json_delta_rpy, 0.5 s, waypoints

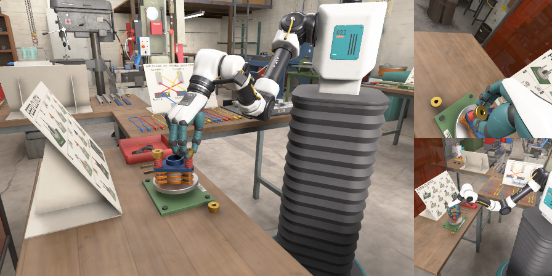R 590 -330 131, 0 1 -100, 97 -26 0, 22, tips 15 28 124, 24 65 125, 6 65 125, -10 43 56, -22 42 51. Base. Camera 1135 -44 373, -87 -38 -33, -40 92 1

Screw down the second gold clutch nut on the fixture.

{"arm": {"position": {"x": -0.1, "y": -0.7, "z": -1.0}, "rotation": {"roll": 0.0, "pitch": 0.1, "yaw": 0.0}, "grip": 0.38, "thumb": {"thumb_x": 0.1, "thumb_y": -8.0, "thumb_z": 0.0}, "index": {"index_x": 0.0, "index_y": 7.7, "index_z": 0.1}, "middle": {"middle_x": 0.0, "middle_y": 7.8, "middle_z": 0.0}, "ring": {"ring_x": 0.0, "ring_y": -2.1, "ring_z": 7.4}, "little": {"little_x": -0.1, "little_y": -1.2, "little_z": 4.1}}, "base": {"forward": -0.1, "left": 0.0, "turn_left": 0.0}}
